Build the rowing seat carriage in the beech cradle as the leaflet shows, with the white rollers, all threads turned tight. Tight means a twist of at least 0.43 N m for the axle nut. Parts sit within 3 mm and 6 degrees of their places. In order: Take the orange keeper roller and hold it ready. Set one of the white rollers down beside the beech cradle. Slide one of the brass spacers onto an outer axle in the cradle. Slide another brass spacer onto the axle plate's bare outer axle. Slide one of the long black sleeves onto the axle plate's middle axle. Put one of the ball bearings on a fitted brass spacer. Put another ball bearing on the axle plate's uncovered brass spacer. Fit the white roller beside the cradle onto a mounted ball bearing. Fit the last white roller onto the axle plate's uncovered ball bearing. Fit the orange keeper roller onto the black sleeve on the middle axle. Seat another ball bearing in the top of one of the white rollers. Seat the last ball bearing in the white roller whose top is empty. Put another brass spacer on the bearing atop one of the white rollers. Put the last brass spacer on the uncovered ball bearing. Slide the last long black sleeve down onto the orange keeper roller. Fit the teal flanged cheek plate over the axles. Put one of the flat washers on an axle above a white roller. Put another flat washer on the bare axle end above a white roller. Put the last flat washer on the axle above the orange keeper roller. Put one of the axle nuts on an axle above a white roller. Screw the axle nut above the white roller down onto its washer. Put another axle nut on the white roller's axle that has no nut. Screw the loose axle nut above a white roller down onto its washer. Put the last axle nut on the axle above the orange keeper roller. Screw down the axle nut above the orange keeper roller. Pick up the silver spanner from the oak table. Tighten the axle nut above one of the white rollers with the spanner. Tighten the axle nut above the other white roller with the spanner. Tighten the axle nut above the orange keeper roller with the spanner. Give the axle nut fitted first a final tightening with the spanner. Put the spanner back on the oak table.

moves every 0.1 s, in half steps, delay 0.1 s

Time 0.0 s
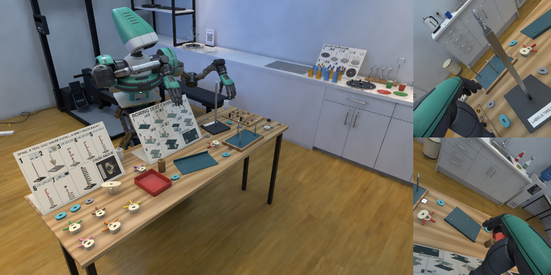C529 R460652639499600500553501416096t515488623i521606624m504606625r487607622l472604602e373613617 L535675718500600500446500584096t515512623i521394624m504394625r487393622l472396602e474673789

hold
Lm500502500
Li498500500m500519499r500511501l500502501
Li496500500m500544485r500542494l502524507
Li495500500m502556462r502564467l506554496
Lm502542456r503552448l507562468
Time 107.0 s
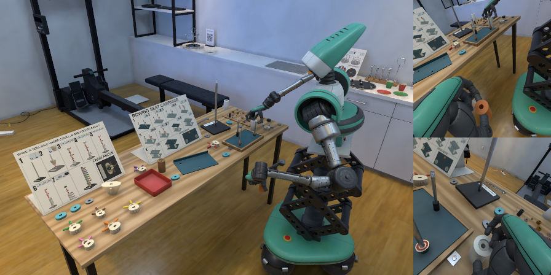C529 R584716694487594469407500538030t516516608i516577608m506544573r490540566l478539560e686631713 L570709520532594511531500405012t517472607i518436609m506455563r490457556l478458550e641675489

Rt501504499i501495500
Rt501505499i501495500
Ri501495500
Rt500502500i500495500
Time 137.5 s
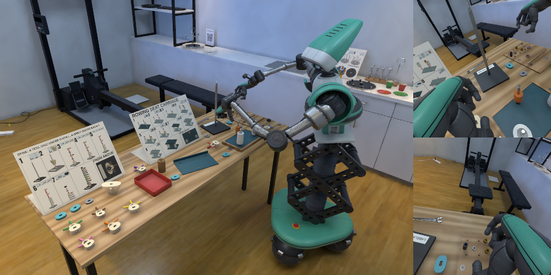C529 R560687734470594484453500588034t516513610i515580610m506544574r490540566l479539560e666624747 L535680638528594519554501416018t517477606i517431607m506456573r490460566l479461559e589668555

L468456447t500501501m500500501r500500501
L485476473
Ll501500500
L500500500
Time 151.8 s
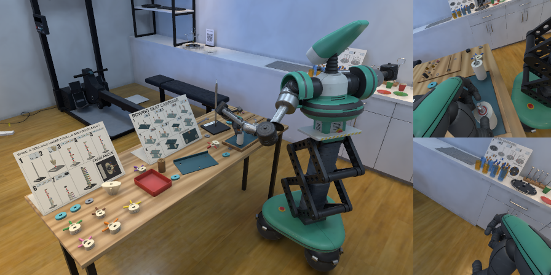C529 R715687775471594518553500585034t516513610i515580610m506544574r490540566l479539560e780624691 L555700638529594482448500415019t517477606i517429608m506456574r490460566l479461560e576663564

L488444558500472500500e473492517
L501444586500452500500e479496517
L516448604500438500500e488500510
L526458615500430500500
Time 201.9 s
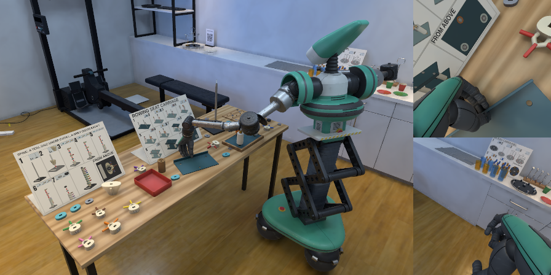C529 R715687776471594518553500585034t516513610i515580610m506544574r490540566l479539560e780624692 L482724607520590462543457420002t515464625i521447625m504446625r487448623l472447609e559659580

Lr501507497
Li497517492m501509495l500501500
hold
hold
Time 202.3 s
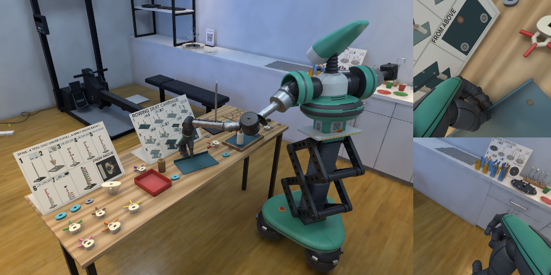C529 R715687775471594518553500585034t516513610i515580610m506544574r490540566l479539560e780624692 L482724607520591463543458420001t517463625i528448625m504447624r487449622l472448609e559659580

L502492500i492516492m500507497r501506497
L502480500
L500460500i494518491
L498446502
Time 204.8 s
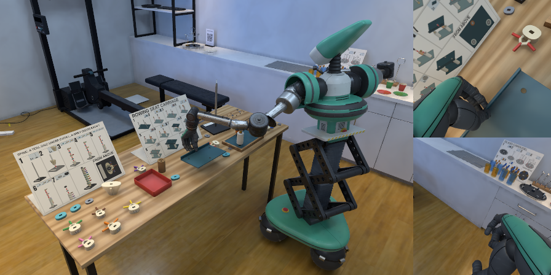C529 R705687781469594514542500591034t516513610i515580610m506544574r490540566l479539560e780624706 L494704584525590465553457426000t517461624i520445625m503448625r487454620l472449609e574654565

B494464572
B494464571
Lt495468482m501506497r501505497 B493467566
B494472557
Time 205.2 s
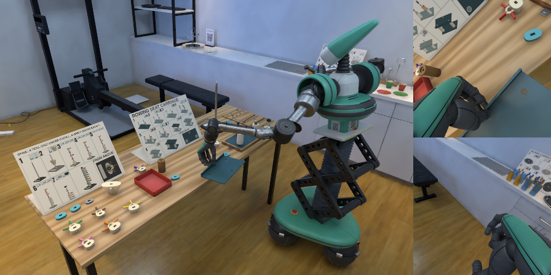C529 R686687787467594508523500597034t516513610i515580610m506544574r490540566l479539560e775624728 L519704552531590471566457438000t517461624i520445625m503447625r488454620l472449609e601654549

B496479542
B497487526
Lt494467483m501505498
hold
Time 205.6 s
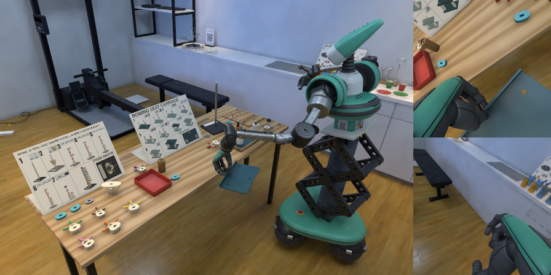C529 R678688788466594505515500599034t516513610i515580610m506544574r490540566l479539560e771624736 L531704540533591473571458444000t516461624i520445625m504447625r488454620l472449609e613654544

hold
hold
hold
hold
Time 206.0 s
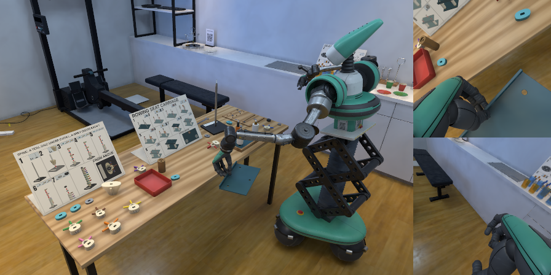C529 R678687788466594505515500599034t516513610i515580610m506544574r490540566l479539560e771624737 L531704540533590473571457444000t516461624i520445625m504447625r488454620l472449609e613654543

hold
hold
L506494512500510498500
L513488524500520498500
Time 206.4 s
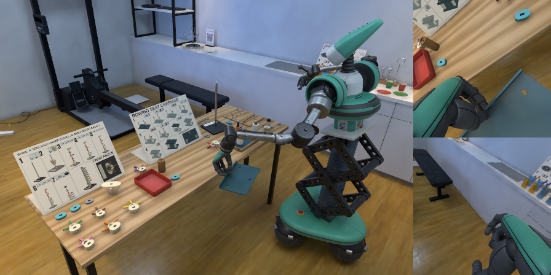C529 R678687788467594505515500599034t516513610i515580610m506544574r490540566l479539560e771624736 L531704541533590473570457442000t516461624i520445625m504447625r488454620l472449609e613654543

L519484535500530500500t493467482i500520491r502505497
L522484543500536500500
L526484549500542498500m501505498r502506496
L528482553500544498500
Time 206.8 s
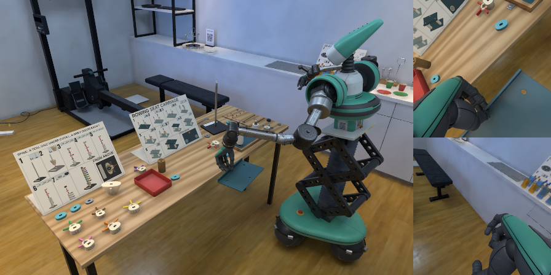C529 R678687788466594505515500599034t516513610i515580610m506544574r490540566l479539560e771624736 L535702549524591466554458427000t515461624i519445625m504447625r489454619l472449609e616656542

L528480555502546498500i501521490r500504497
L528480555502546498500
L528480553500546498500
L530480553500546498500
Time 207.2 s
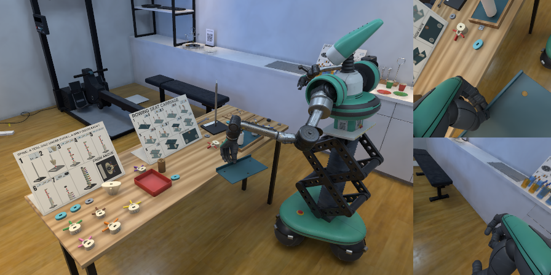C529 R678687788466594505515500599034t516513610i515580610m506544574r490540566l479539560e771624736 L540698560512591460527458413000t515461624i520445625m505446625r488453619l472449609e618657542

L530480553500546500500i500520491m500505498e504496496
L532480555502546500500e504492494
L532478555502546498500
L532478555500546498500
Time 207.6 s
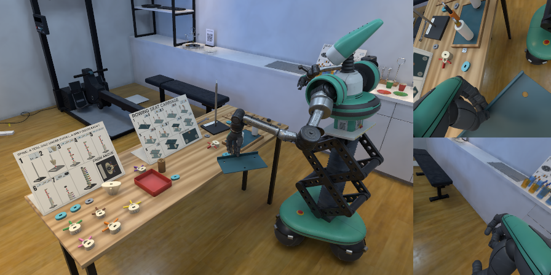C529 R678687788466594505515500599034t516513610i515580610m506544574r490540566l479539560e771624736 L545695569499591459501459409000t515461624i520445625m505446626r488453619l472449609e619657541

L532478557500546498500
L534476557500546498500
L534474559500548500500
L536472559500548500500
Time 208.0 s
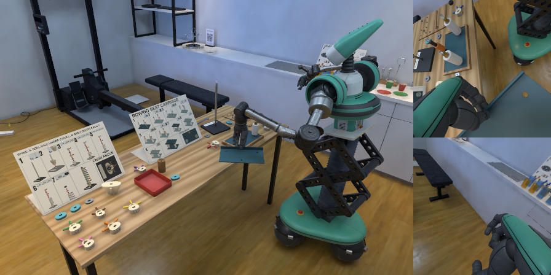C529 R678687788466594505515500599034t516513610i515580610m506544574r490540566l479539560e771624736 L552691583485592463467460415000t515461624i520445625m505446626r488453619l472449609e618656541

L536472559500546500500e486482499
L536472559500544498500e482466495
L538472561500546498500e478466499
L538470563500546498500e474474505
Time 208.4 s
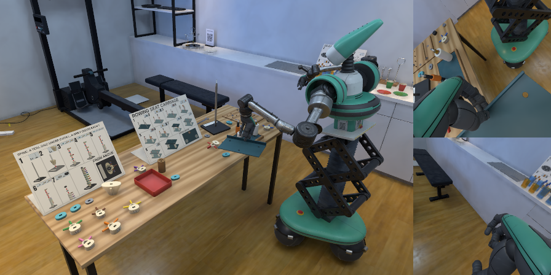C529 R678687788466594505515500599034t516513610i515580610m506544574r490540566l479539560e771624736 L559686595474592470441460430000t514461624i520445625m505446626r488453619l472449609e614651541

L538470561502546500500e474476507
L538472559500546500500
L536476557500546500500t495467483r502506496
L534478557500546500500
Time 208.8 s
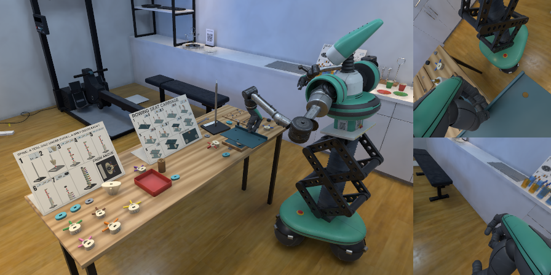C529 R678687788466594505515500599034t516513610i515580610m506544574r490540566l479539560e771624736 L567681608466592481421461453000t514461624i520446625m505446626r488453619l472449609e608646543

L534482553502546500500
L532484551502546500500i500519491r500504497
L532490547500546500500
L530492547500546500500
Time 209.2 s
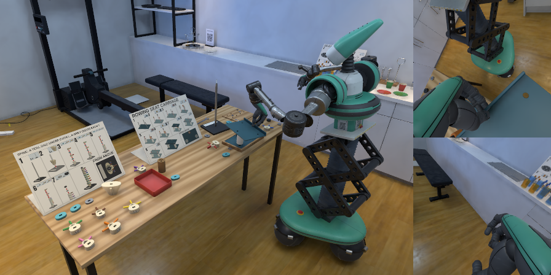C529 R678687788466594505515500599034t516513610i515580610m506544574r490540566l479539560e771624736 L573678618463592493410462478001t514462624i519446625m505447626r489453619l472449609e603641546

L528496545500546500500
L528498543502546500500
L525502539502548500500
L525504537500548500500
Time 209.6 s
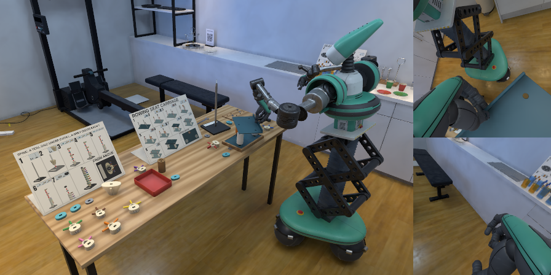C529 R678688788467594505515500599034t516513610i515580610m506544574r490540566l479539560e771624736 L579679628464593507408463512001t514462624i519446625m505446626r488452618l472449609e595632553

L523506535500546500500
L523508535502546500500
L523510535502546500500t497467483i501520491r501504498
L523510535502546502500
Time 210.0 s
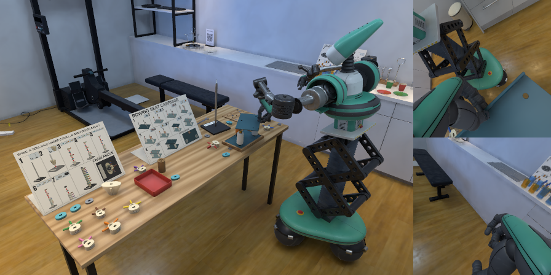C529 R678687788467594505515500599034t516513610i515580610m506544574r490540566l479539560e771624736 L584681636469593519417464542001t514462624i519446625m505446626r488452618l472449609e590623560

L521508535502546502500
L521508535502546500500
L519506531502540500500
L517504527502536500500
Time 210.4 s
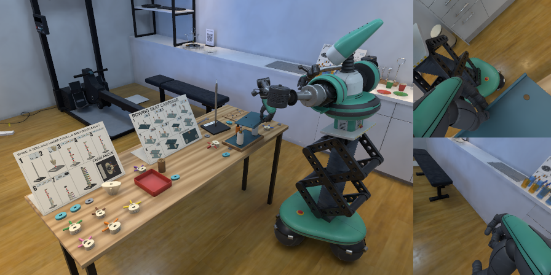C529 R678688788467594505515500599034t516513610i515580610m506544574r490540566l479539560e771624736 L588684644477593528434464566001t514462624i520446625m505446626r489452619l472449609e585615569

L513504522502528500500i500518491r500504498
L511502516502522502500
L506500508502512502500
Le500504500
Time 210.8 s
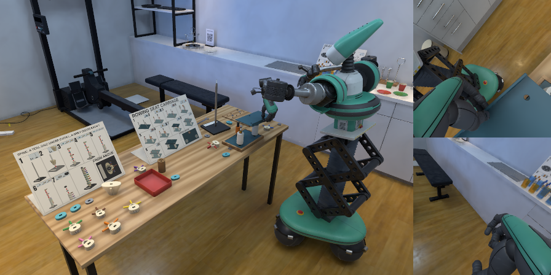C529 R678688788466594505515500599034t516513610i515580610m506544574r490540566l479539560e771624736 L591685648482593531445464575001t514462624i520446625m505446626r488451619l472449609e584612574

L500496500
L500496500502500502500
L498496500t498467483
L488498498502496502500
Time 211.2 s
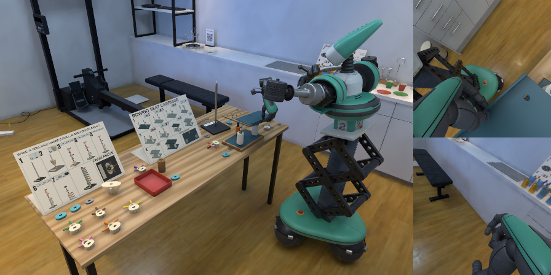C529 R678687788466594505515500599034t516513610i515580610m506544574r490540566l479539560e771625736 L590685648482593532446463575001t514462624i520446625m505446626r488451619l472449609e584613573

L474498497504494502500
L464500497504492502500
L462500497504492500500
L464500497504494500500
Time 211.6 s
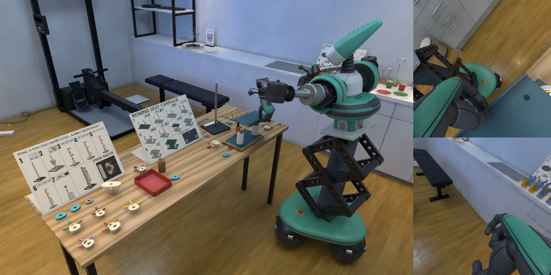C529 R678687788466594505515500599034t516513610i515580610m506544574r490540566l479539560e771625736 L584685647480593532442462572001t514462624i520446625m505446626r488452619l472449609e584614572

L464500497504494502500
L464500497504492502500
L466502497504492500500t499467483m499506497
L476508497
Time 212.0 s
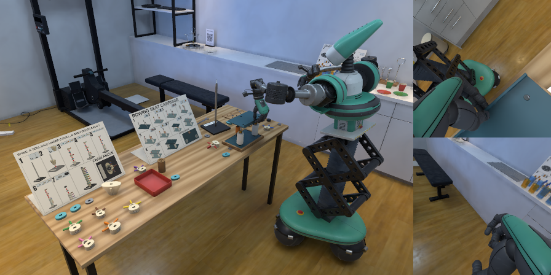C529 R678688788466594505515500599034t516513610i515580610m506544574r490540566l479539560e771625736 L576686647479592533438461568001t514462624i520446625m505446626r488452619l472449609e585615571

L488512498502498502500
L496506498
hold
L500496500
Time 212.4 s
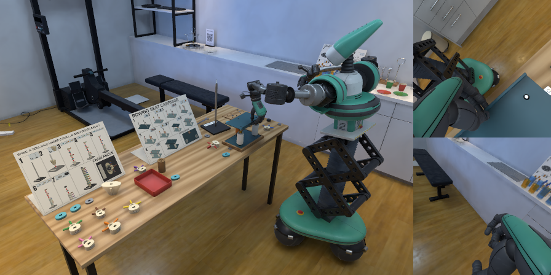C529 R678688788466594505515500599034t516513610i515580610m506544574r490540566l479539560e771625736 L574688647479592533437461568001t514462624i520446625m503447625r488452619l472449609e584615571

hold
hold
L502498500
L502500500
L502502498
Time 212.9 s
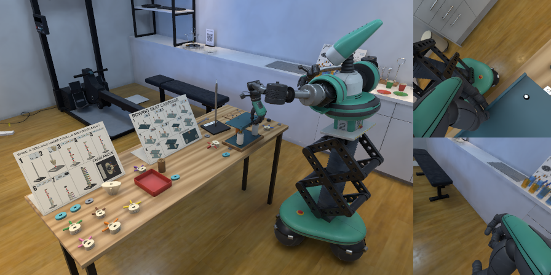C529 R678688788466594505515500599034t516513610i515580610m506544574r490540566l479539560e771625736 L574689647479592533437461568001t514462624i520446625m503447625r488452619l472449609e584615571

L502504498
L502506500
L502506500500502502500
L502506500
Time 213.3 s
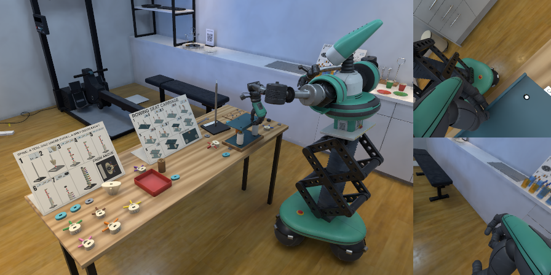C529 R678688788466594505515500599034t516513610i515580610m506544574r490540566l479539560e771625736 L575690647479592533438461568001t514462624i520446625m503447625r488452619l472449609e584615572

L502508500
L502508500
L500508498
hold
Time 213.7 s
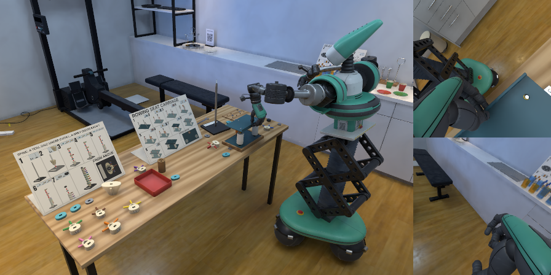C529 R678688788466594505515500599034t516513610i515580610m506544574r490540566l479539560e771625736 L575693647479592533438461568001t514462624i520446625m503447625r488452619l472449609e584615572

Lt500466483m501505498
hold
hold
L502504500
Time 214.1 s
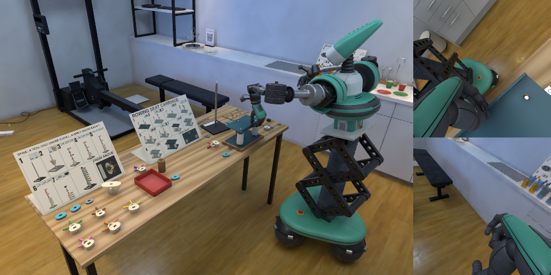C529 R678688788466594505515500599034t516513610i515580610m506544574r490540566l479539560e771625736 L575693647479592533438461568001t514462624i520446625m504446626r488452619l472449609e584616572

L502512500
hold
hold
hold
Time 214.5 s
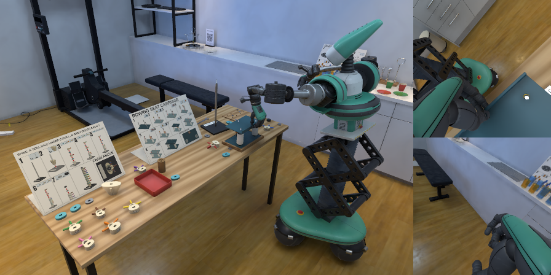C529 R678688788466594505515500599034t516513610i515580610m506544574r490540566l479539560e771625736 L575695647479592533438461568000t514462624i520446625m504446626r488452619l472449609e584616573

L500498500
hold
L500496500500500500500t499482493i500509497m500503499r500502499
L500486500t500501500i500501500m500501500r500501500
L500474500i500499500m500499500r500499500l500499500
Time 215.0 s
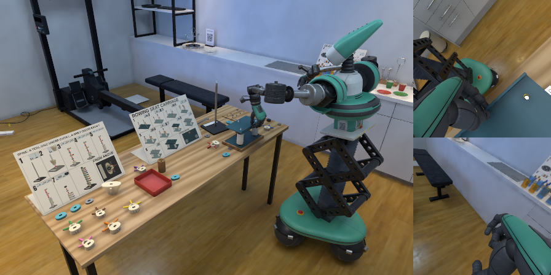C529 R678688788466594505515500599034t516513610i515580610m506544574r490540566l479539560e771625736 L575695647479592533438462568001t515462625i520445625m504446626r488452619l472449609e584616573

L502464500t500501500i500499500m500498500r500498500l500498500
L502456500t500501499i500498499m500497499r500497500l500497500
L500446500t500503500i500496500m500494500r500493501l500494500
L500442500t500505500i500494500m500493500r500490502l500491500e504500490
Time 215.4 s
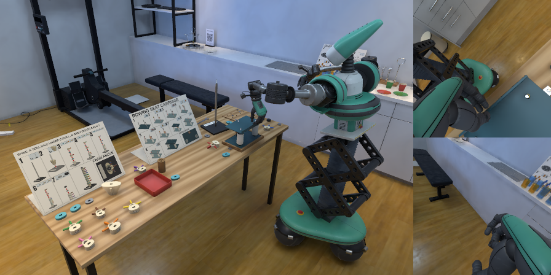C529 R678687788466594505515500599034t516513610i515580610m506544574r490540566l479539560e771625736 L575687647479592533438461568005t515464624i520444625m504444625r488449619l472446609e584615571

L500446500i501495500r500490502
L500464498i501497500l500493500
L500482500r500496501
hold
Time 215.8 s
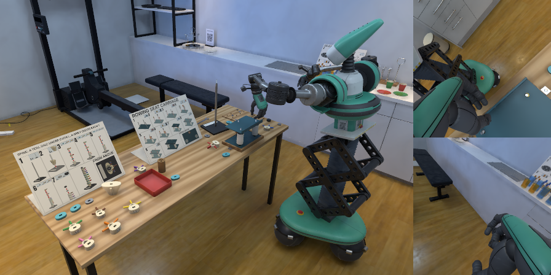C529 R678688788466594505515500599034t516513610i515580610m506544574r490540566l479539560e771624736 L575677647479592533438461568015t515468625i521438625m504438626r488438621l472436609e585614570

hold
hold
hold
L500500498
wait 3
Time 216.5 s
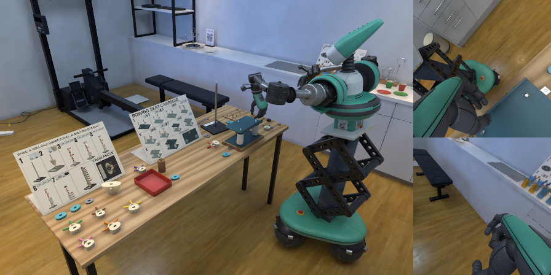C529 R678687788466594505515500599034t516513610i515580610m506544574r490540566l479539560e771624736 L575677647479592533438461568016t515468625i521438625m504438626r488437621l472435609e585614570

Lt500502500i500498501m500501499
Lt500510502i499487503m500507494r500504498l501501499
Lt500526502i497472502m501518476r501518484l504512494
Lt500535500i495463499m502519459r502523466l508525477
Lt500534497i495470496m502510459r502516455l506523463
Li497483496r501505463l503511461
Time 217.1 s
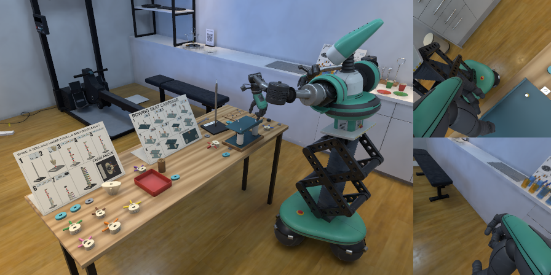C529 R678687788466594505515500599034t516513610i515580610m506544574r490540566l479539560e771624736 L575677647479592533438461568050t515497626i517405627m505458592r490459596l478455595e585614570

Lm501499490r500499480l500501476
Lm500499496l500499488
Lm500500498r500500498
Lr500500498l500501497
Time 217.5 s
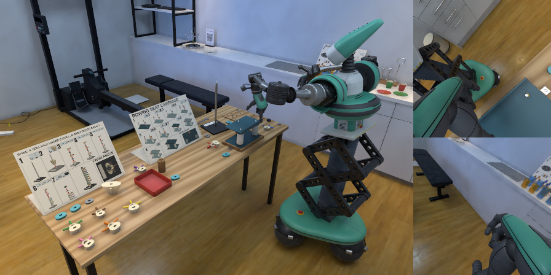C529 R678687788466594505515500599034t516513610i515580610m506544574r490540566l479539560e771624736 L575677647479592533438461568071t515512623i515395624m506456575r490460568l479461562e585614570

Ll500500498
hold
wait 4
L500500502500484496500t500492502i499508502
L500500504498466494500t500487502i499513502
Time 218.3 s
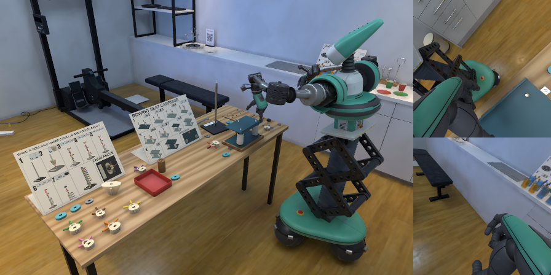C529 R678687788466594505515500599034t516513610i515580610m506544574r490540566l479539560e771624736 L575677647479592533438461568071t515512623i515395624m506457574r490460566l478461560e585614570

L502500508496448490500t501485500i500516497
L502500510494436488500t500488495i500512494
L500502512494430486500t500490490i500510487
L500502512494428486500t501488484i501511486
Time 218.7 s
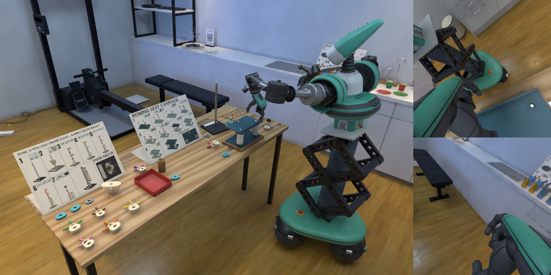C529 R678687788466594505515500599034t516513610i515580610m506544574r490540566l479539560e771624736 L575677648475594523417467545046t515496623i515413622m506457574r490460566l478461560e585613571

L500502512494428486500t501490487i502511489
L500502512494428486500t501488491i502510494
L500502510496428486500t501489497i501509499
L500502510500428488500t500494499i500505500
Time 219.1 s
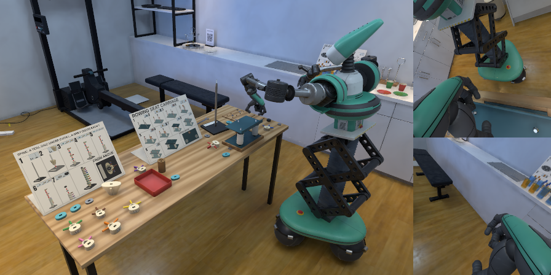C529 R678687788466594505515500599034t516513610i515580610m506544574r490540566l479539560e771624736 L575678650478598503403479492024t516481607i517427608m506457574r490460566l478461560e584613572

L500502508506428488500t500498500i500505500
L498502508508426488500
L498502508508426488500
L500502508508428488500t500497500i500501500
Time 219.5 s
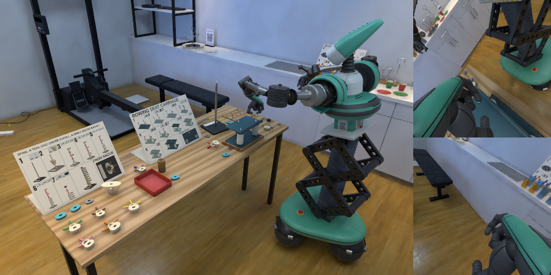C529 R678687788466594505515500599034t516513610i515580610m506544574r490540566l479539560e771624736 L575679652488599497418488443017t517477607i517433608m506457574r490460566l478461560e587619564

L500502508510430488500t501496500
L500500506510434488500
L500502504506446490500t500498499i500503499m500500499r500500499
L500500504504460494500i500500499m499500500r501500500
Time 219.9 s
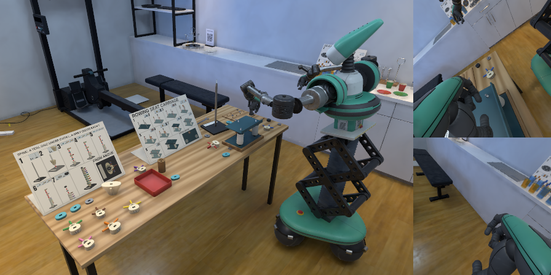C529 R678687788466594505515500599034t516513610i515580610m506544574r490540566l479539560e771624736 L575679653498600499454498411013t517473607i517434608m506457574r490460566l478461560e593629555

L500500504502478498500i500499500m500499500r500500501
Lm500500501r500500501
L500500500500498500500i500500501
hold
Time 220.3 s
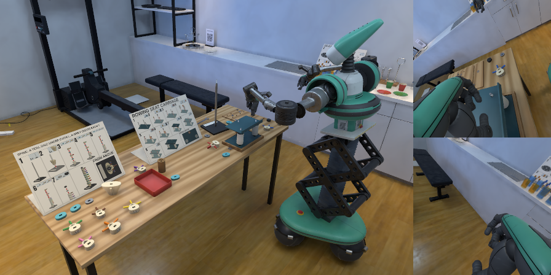C529 R678687788466594505515500599034t516513610i515580610m506544574r490540566l479539560e771624736 L575679654500600500466500406012t517472606i517433608m506456574r490460566l479461560e594631554

hold
B501499499
B505493492
B514482479
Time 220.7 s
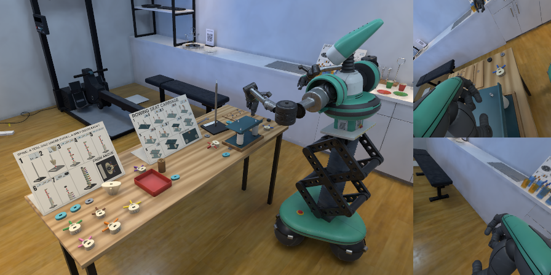C529 R679687788466594505515500599034t516513610i515580610m506544574r490540566l479539560e771624737 L575679654500600500467500406012t517472606i517434608m506457575r490460566l479461560e594631554

B523469465
B529460455
B531456450
B531458451
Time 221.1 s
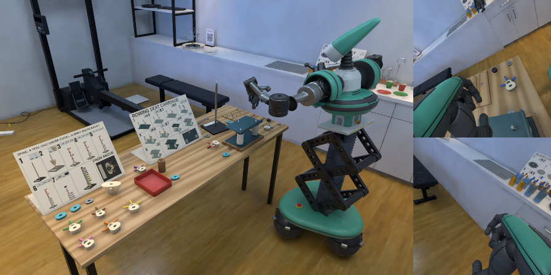C529 R703688809467594509527500596034t516513610i515580610m506544574r490540566l479539560e789624746 L584680689500600500455500411012t517472606i517434608m506457575r490460566l479461560e590631587

B526464458
B519474470
B510487485
hold
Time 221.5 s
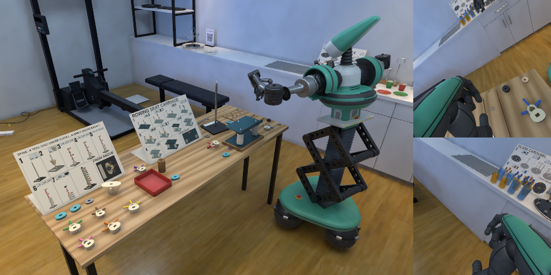C529 R723688822468594511535501593034t516513610i515580610m506544574r490540566l479539560e802624751 L594679713500600499447499415012t517472606i517434608m506457575r490460566l479461560e590631610

hold
hold
hold
hold
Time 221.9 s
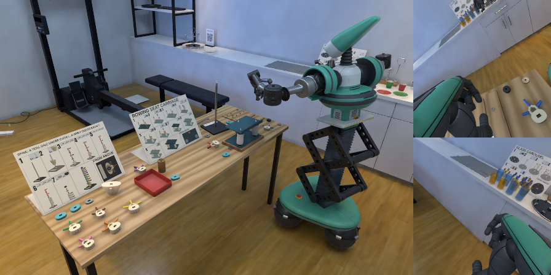C529 R722687821468594512536500593034t516513610i515580610m506544574r490540566l479539560e802624751 L593679712500600500447500415012t517472606i517434608m506457575r490460566l479461560e590631610

hold
hold
Le502512500
Le504526500
